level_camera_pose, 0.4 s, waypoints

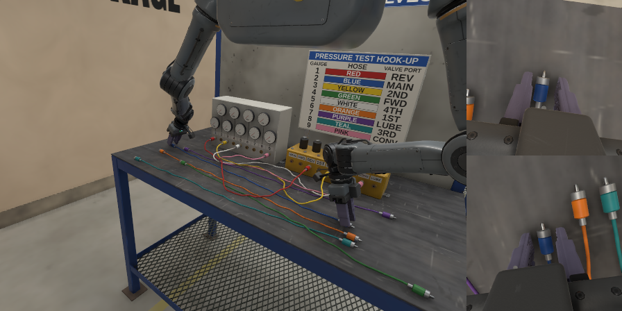R 375 466 683, 25 94 -24, -69 0 -72, 31. L -298 463 1323, -38 85 36, 69 0 73, 31. Base. Camera 492, 2 37 93, 100 -5 0
R594616421525594476431500428031 L425616581462585536569500573031 B500500500

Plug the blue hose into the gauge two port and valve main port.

R594619421525594476431500428031 L425618581
